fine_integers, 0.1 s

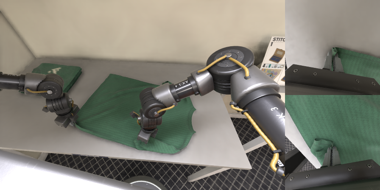R 365 51 21, 1 7 -100, 97 -23 0, 3. L 360 455 15, 2 17 -99, 100 -9 1, 7. Base. Head 12 50. Camera 125 15 637, 63 13 -77, 21 -98 0
36475,5059,2091,-24258,-19220,-853,347,36026,45512,1538,-22321,-20446,-1950,663,0,0,0,2093,8728

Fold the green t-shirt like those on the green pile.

36565,5193,2184,-24274,-19239,-826,52,35844,45663,1208,-22275,-20391,-1880,753,2,0,2,2090,8725
